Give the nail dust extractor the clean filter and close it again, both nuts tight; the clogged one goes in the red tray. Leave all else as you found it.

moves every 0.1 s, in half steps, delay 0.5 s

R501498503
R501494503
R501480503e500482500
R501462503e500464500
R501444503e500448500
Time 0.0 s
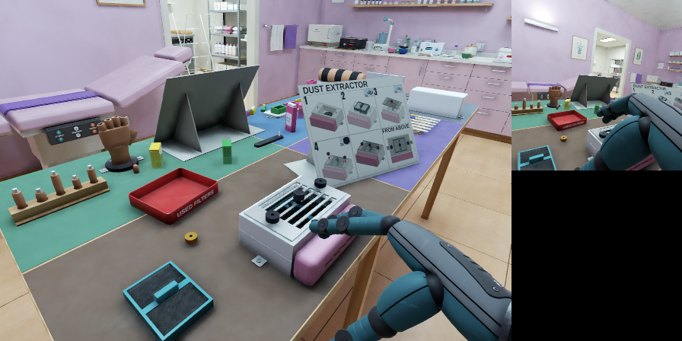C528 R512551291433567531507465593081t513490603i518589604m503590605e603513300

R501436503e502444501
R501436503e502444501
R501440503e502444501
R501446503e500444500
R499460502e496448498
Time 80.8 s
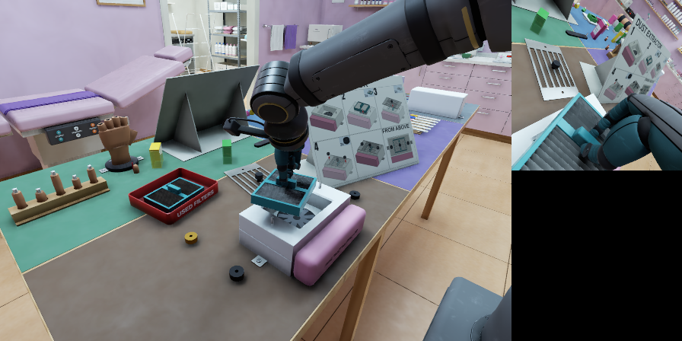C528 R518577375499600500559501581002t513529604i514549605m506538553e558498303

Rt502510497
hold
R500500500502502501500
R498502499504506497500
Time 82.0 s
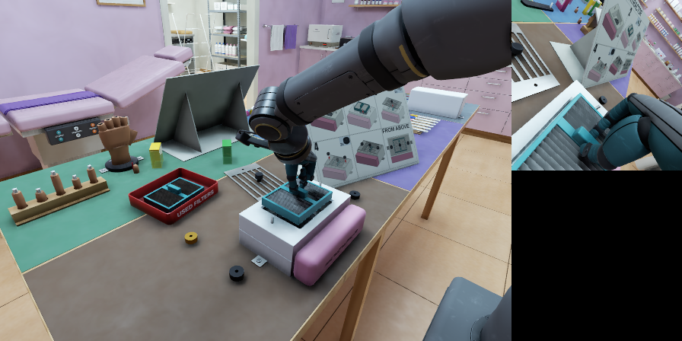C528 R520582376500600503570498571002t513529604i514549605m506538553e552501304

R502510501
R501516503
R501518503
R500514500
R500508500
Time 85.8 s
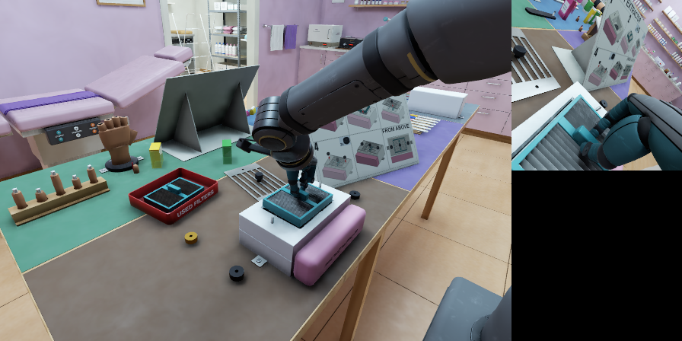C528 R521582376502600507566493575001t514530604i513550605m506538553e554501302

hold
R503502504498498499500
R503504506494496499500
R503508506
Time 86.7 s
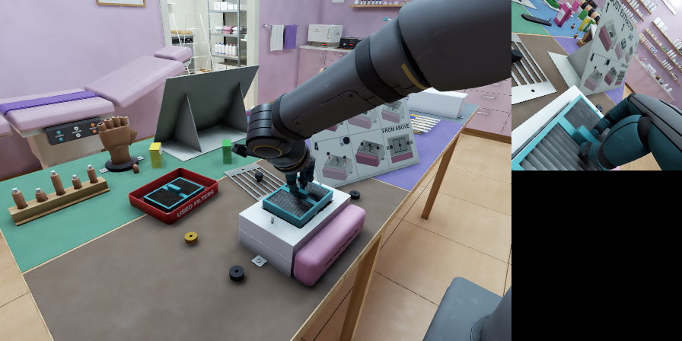C528 R521583376507599512565486575001t514530604i513550605m506538553e551502301

Rt500509497i502488496
hold
hold
R501512503
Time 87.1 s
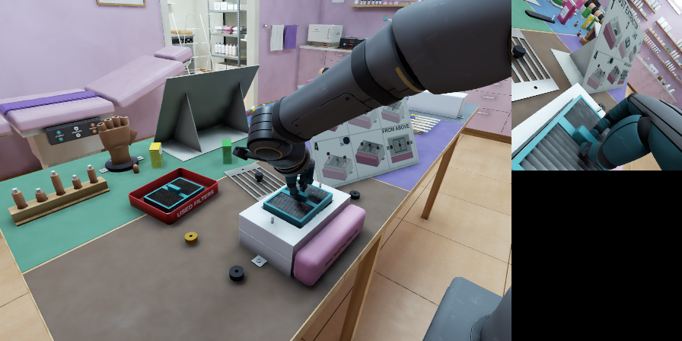C528 R521586376507599511564487576001t514530604i513550605m506538553e550503302

R501526503
R502538501
R502538501t500507498i501491497
R502526501t500502499i500497499
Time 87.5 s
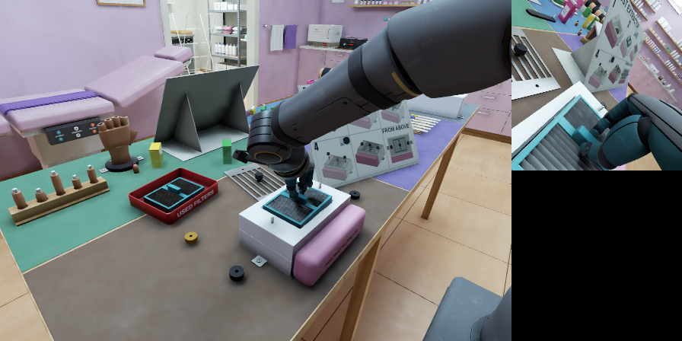C528 R521586376507599511564487576001t514530604i514550605m506538553e550503302

Rt500499500i500501500
Rt500499500i500502500
Rt500498500i500502500
Rt500498500i500502500
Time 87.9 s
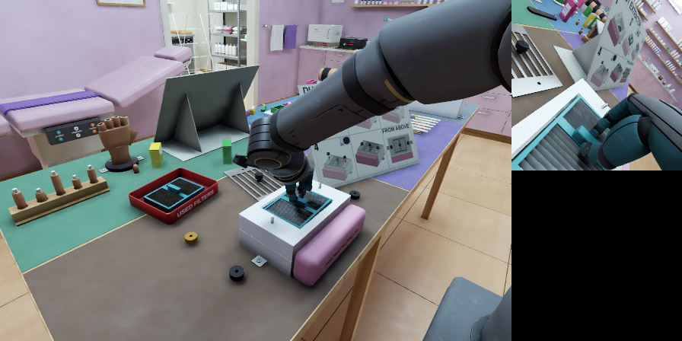C528 R521590376507599511564487576001t514530604i514549605m506538553e547505302

Rt500496500i500503500
Ri500503500m500499502
Rt500497500m500499506
Ri499502500m500499507
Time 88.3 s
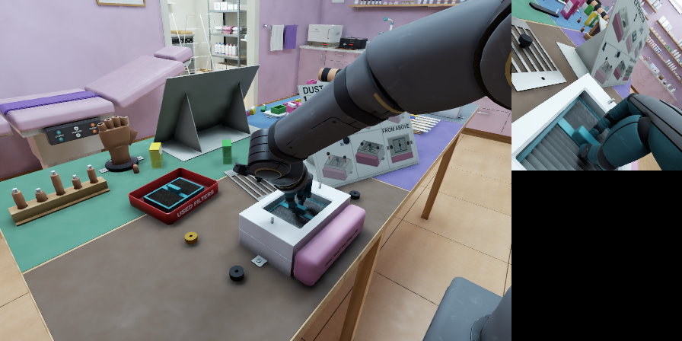C528 R521593376507599511564487576005t513528604i514552605m506538553e546505302

Rm500499506
Rt499499501m500500502
Rm500500502
Rt500499500m500500502
hold
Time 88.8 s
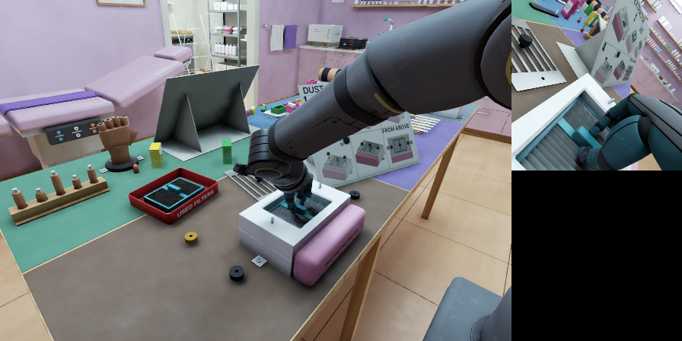C528 R521593376507599511564487576010t513524604i513555605m506537556e546505302

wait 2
R502480501
R501460503497498501500t500497500i500503500
R497448514484490505500t500495500i500505500
R492452532468476510500
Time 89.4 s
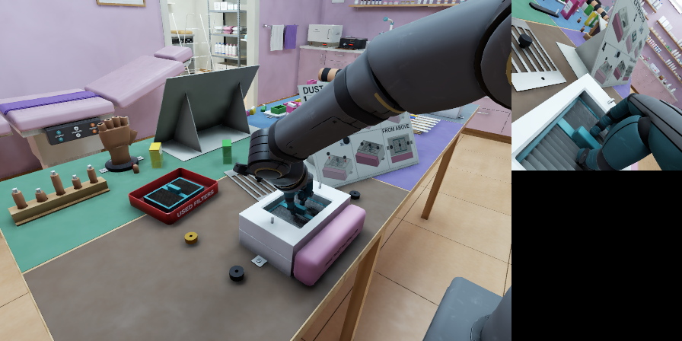C528 R521593376507599511564487576011t513523604i513556606m506536562e546505302

R484462561457456509500
R474470588453436507500
R464480608459420506500
R459492616465412507500
R459502618476408508500
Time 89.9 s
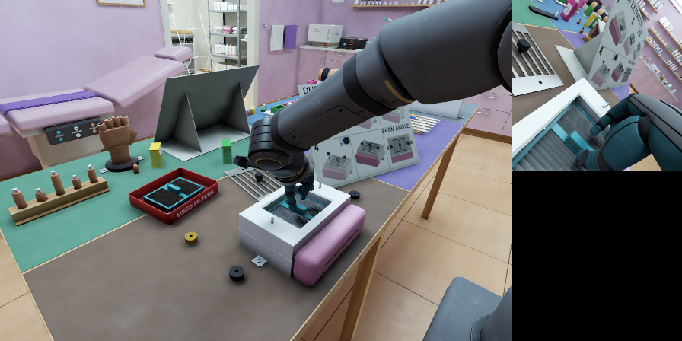C528 R520587377506600507562491578016t513519604i513560606m506536562e551502304

R459508616485406510500
R460514612493406514500
R460520610500406518500
R462526607508406520500
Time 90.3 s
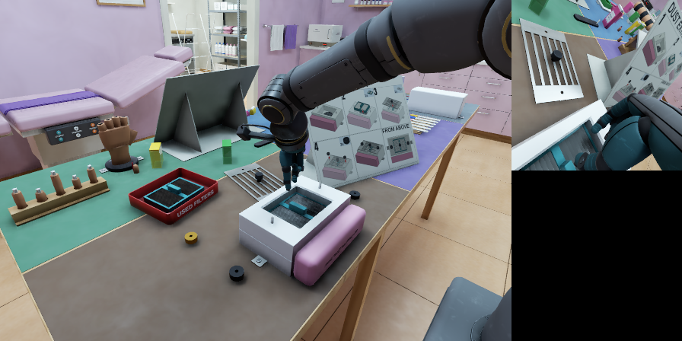C528 R516582390504598482531515594019t513518604i513561606m506536562e552504316

R465532601515408524500
R468538592520412526500
R472546580525418526500
R481550558522436523500
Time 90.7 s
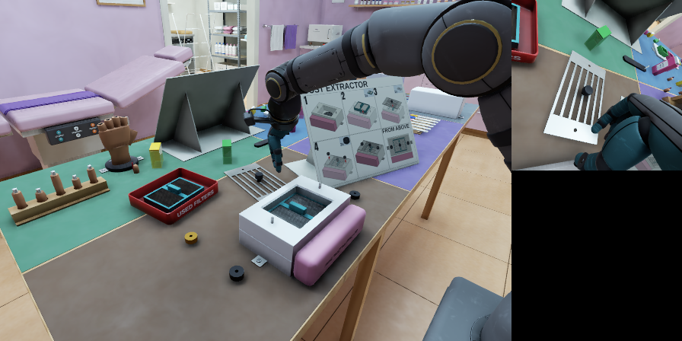C528 R509584408511597477479525595019t513518604i513561606m506536562e554512333

R490550536518456518500
R496536516510476512500
R497520505
hold
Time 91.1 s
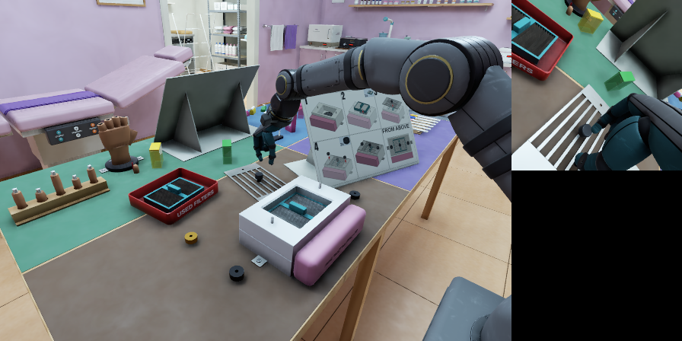C528 R503589425508599489432513572019t513518604i513561606m506536562e559525349

hold
hold
hold
hold
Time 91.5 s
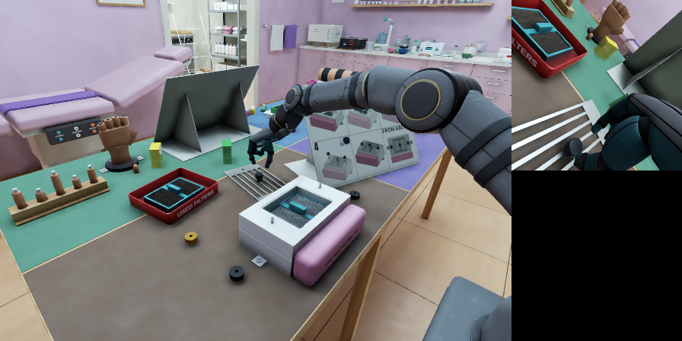C528 R501596432500600500415500553019t513518604i513561606m506536562e563532354

hold
R501500498
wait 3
R499516502501498498500
R498532504
R498544504
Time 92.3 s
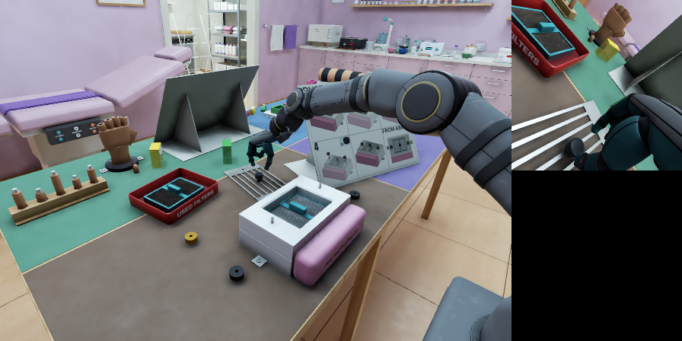C528 R501597431500600500415500553019t513518604i513561606m506536562e564532354

R499542502
R500528500
hold
hold
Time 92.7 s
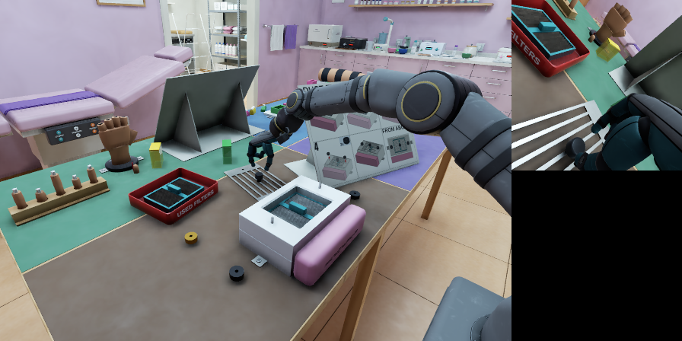C528 R501599432500600500415500552019t513518604i513561606m506536562e563533355

Rt500503500i500496500
Rt500505500i500494500
Ri500494500
Rt500504500i500494500
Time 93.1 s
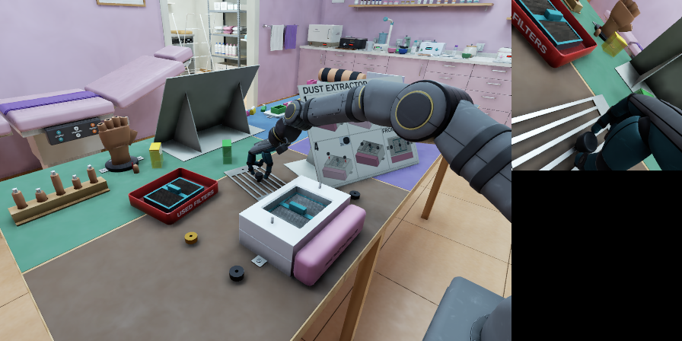C528 R501604432500600500415500552019t513518604i513561606m506536562e563536356

Rt500503500i500499499
Rt500501500
Rt500503499i501493498
Rt500508498i501488498m500500498
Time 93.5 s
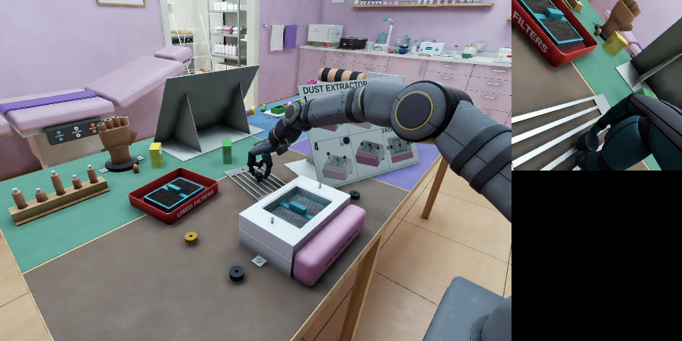C528 R501604432500600500415500552013t513521604i513557606m506536562e563536356

Rt501511497i502486497m500500497
hold
Rt501512497i502488496m500500497
Rm500500497
hold
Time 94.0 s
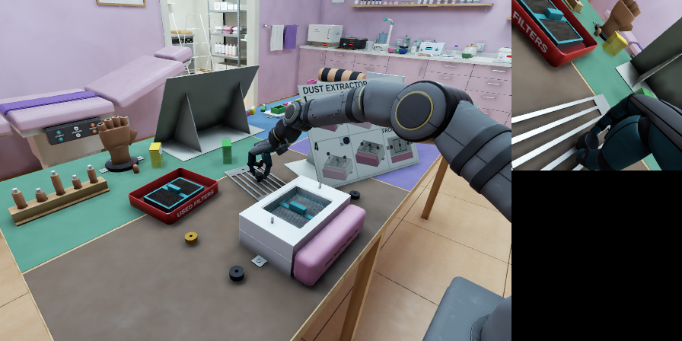C528 R501604432500600500415500552011t513523604i513555605m506536562e563536356

Rt501513497m500500497
hold
R500496500
R500488500m500501498
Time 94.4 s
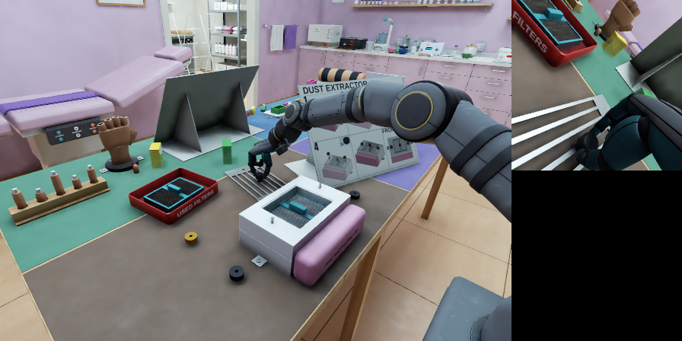C528 R501604432500600500415500552010t513523604i513553605m506536558e563536356

R501464498500502500500
R502430496500508500500
R505394491500514500500
R507362481500522500500
R512346468500530500500
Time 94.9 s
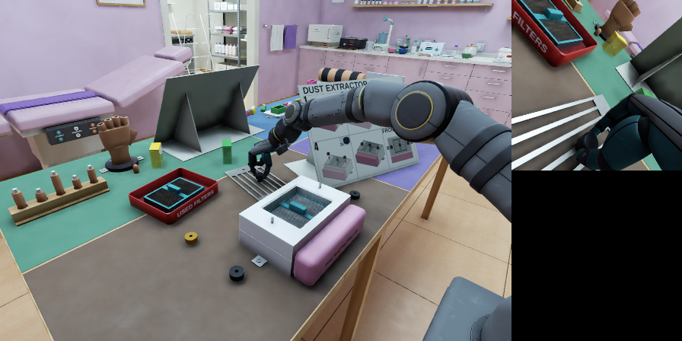C528 R501604432500600500415500552010t513523604i513553605m506536554e563535356

R518340453500538500500
R524348433498548499500
R530358416498556499500
R537378395498566499500
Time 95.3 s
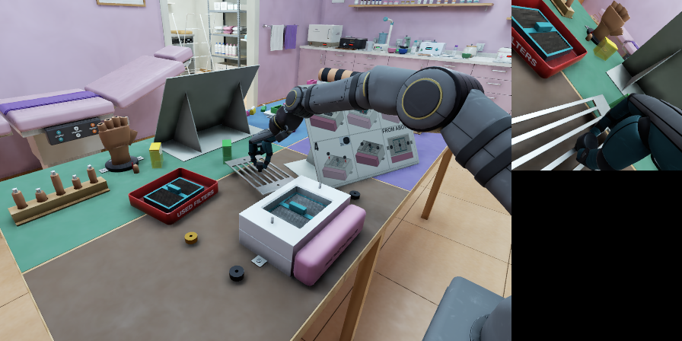C528 R501590431500600500418500557010t513523604i513553605m506537553e563527352

R544402376500574500500
R550436361500582500500
R555472351498588499500
R554516354498590499500
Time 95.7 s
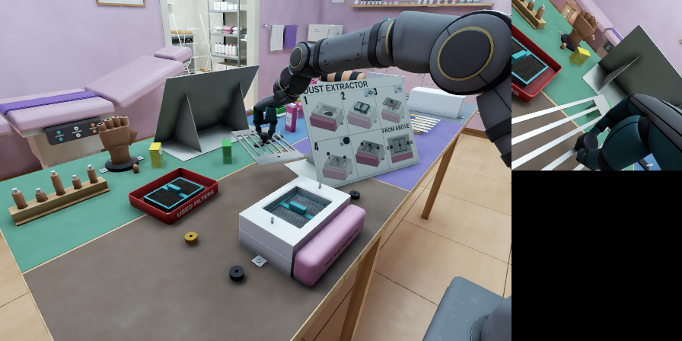C528 R505565421500600500435500576010t513523604i513553605m506537553e564509337

R550558366499588497500
R540594392501578498500
R530620421502564496500
R519622451499546497500
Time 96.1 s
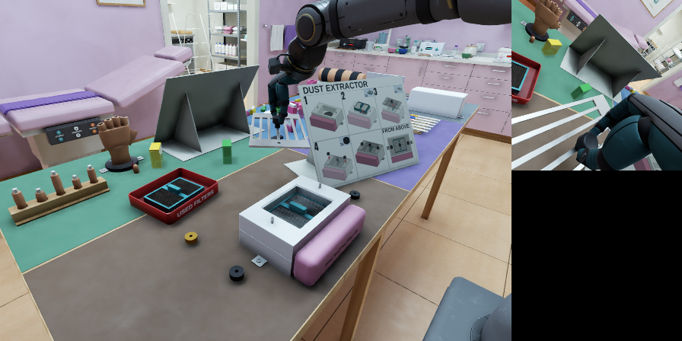C528 R512552399499600500473500596010t513523604i513553605m506537553e570496314

R509608473499528497500
R504574488
R502540496
hold
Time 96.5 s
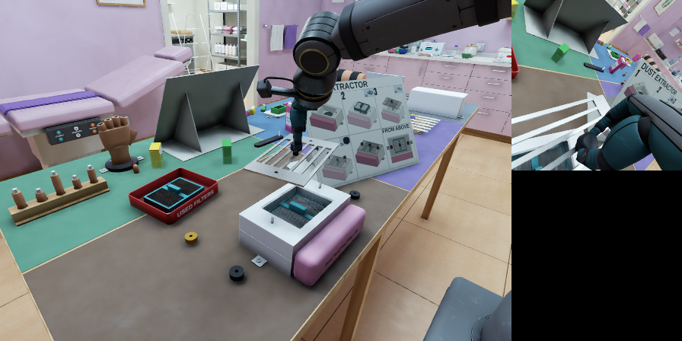C528 R519564380499600500519500598010t513523604i513553605m506537553e575493306

hold
hold
hold
hold
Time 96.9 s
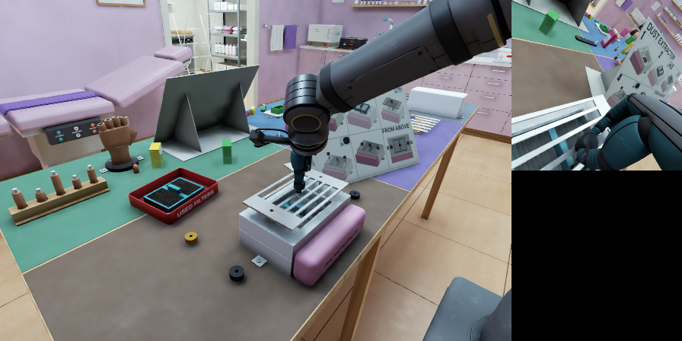C528 R520579376500600500531500595010t513523604i513553605m506537553e569495308

R501498503
R500498504
hold
hold
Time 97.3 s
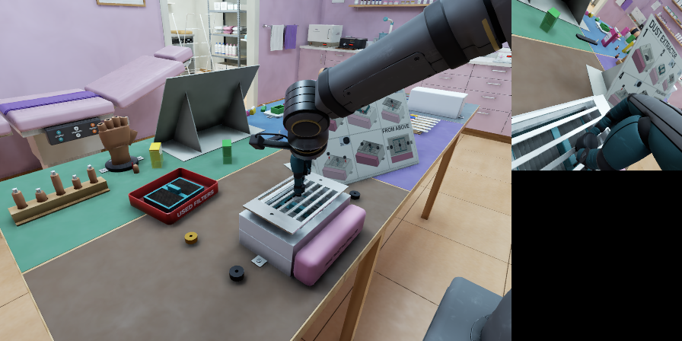C528 R520580376500600500531500595010t513523604i513553605m506537553e569495308

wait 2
R502502501
R502506501499500502500
R502508501
R502510501
R500510500
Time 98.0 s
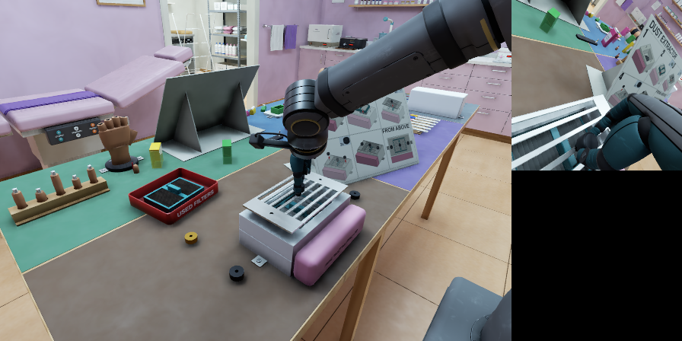C528 R520580377500600500531500595010t513523604i513553605m506537553e569495308

R500510500
R499512502
R499498502
hold
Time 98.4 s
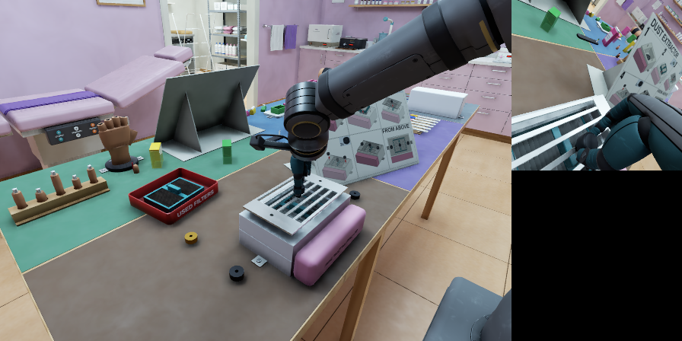C528 R520581376500600499531501595010t513523604i513553605m506537553e568495308

hold
hold
Rt502513496i502489497m500501499
hold
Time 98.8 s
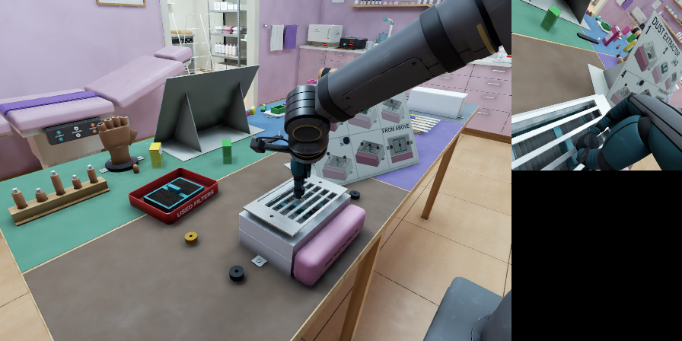C528 R520582377500600500531500595010t513523604i513553605m506537553e568495308

hold
R502490501
R502486501
R502488501501498503500
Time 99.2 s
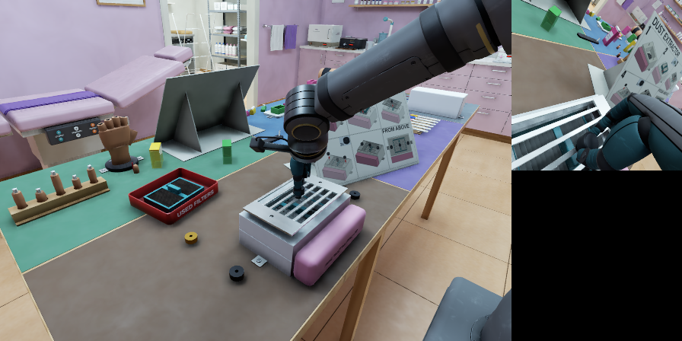C528 R520581377500600499531501595010t513523604i513553605m506537553e568495308

R502496501502498505500
hold
R502500501
hold
